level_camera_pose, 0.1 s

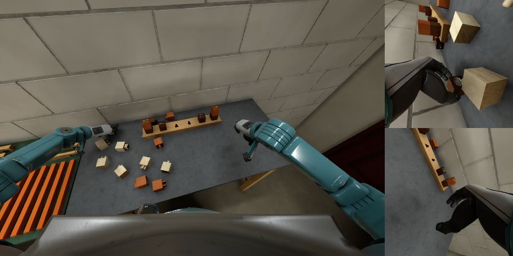R 227 465 307, 35 92 15, -41 1 91, 59, tips 15 10 124, 21 84 125, 4 84 125. L -481 602 440, -29 77 57, -89 0 -45, 48, tips 15 -16 124, 21 -78 125, 4 -78 125. Base. Camera 642, 0 79 61, 100 0 0
R557616327535592515459501591059t500500500i500500500m500500500 L380650360471577557411500455048t500500500i500500500m500500500 B500500500

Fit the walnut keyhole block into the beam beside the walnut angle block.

Ri500499500 L379653362471577557411500455040t500498500i500505500m500505500
